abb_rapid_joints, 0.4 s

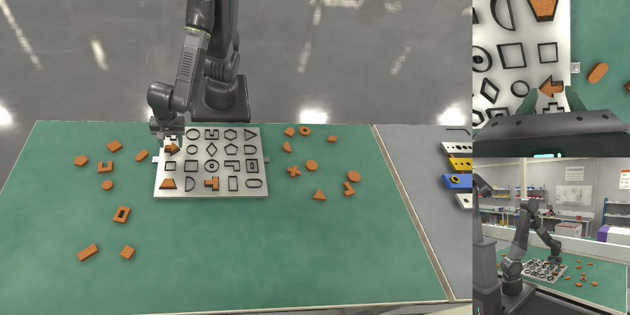R joints 21 27 112 0 40 -21, 361 -189 57, 0 0 -100, 0 -100 0, 55. Torso joints 422. Base. Camera 1004 -47 853, -59 9 -80, 6 100 7
MoveAbsJ [21.4,27.3,112.3,-0.2,40.4,-21.0], vmax, fine, tool0;
g_MoveTo 54.9;
Set_torso [421.5];
Set_base [0.0,0.0,0.0];

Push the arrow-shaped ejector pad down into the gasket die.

g_MoveTo 26.9;
